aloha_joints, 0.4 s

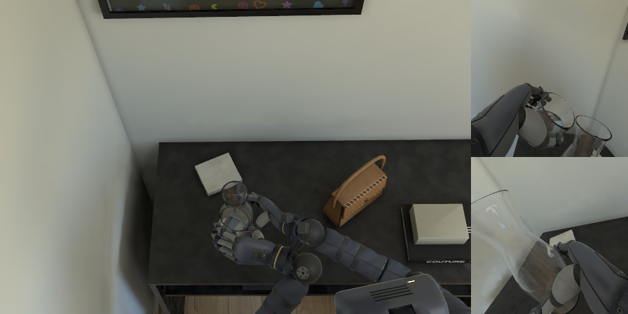R joints 35 -4 -63 74 -157 24 -98, 504 280 90, -13 90 -42, 99 14 0, 96, tips 15 -20 118, 21 109 122, 4 109 124, -12 110 120, -29 109 99. L joints 4 11 -34 137 -84 -108 98, 406 295 255, 74 50 -45, 30 -85 -44, 69, tips 15 -6 125, 21 -90 126, 4 -90 125, -13 -88 122, -28 -86 109. Torso joints 671. Camera -163 239 1625, 49 3 -87, 1 -100 -3
[0.067, 0.195, -0.594, 2.387, -1.473, -1.893, 1.713, 0.71, 0.015, -0.006, 0.125, 0.021, -0.090, 0.126, 0.004, -0.090, 0.125, -0.013, -0.088, 0.122, -0.028, -0.086, 0.109, 0.619, -0.071, -1.102, 1.288, -2.741, 0.416, -1.717, 1.00, 0.015, -0.020, 0.118, 0.021, 0.109, 0.122, 0.004, 0.109, 0.124, -0.012, 0.110, 0.120, -0.029, 0.109, 0.099, 0.671]

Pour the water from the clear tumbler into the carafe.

[0.067, 0.194, -0.596, 2.390, -1.475, -1.893, 1.707, 0.56, 0.017, -0.045, 0.117, 0.021, -0.069, 0.125, 0.004, -0.078, 0.124, -0.012, -0.083, 0.122, -0.028, -0.086, 0.109, 0.628, -0.088, -1.121, 1.261, -2.773, 0.401, -1.676, 0.95, 0.015, -0.012, 0.123, 0.021, 0.107, 0.123, 0.004, 0.101, 0.125, -0.012, 0.101, 0.121, -0.028, 0.102, 0.103, 0.671]
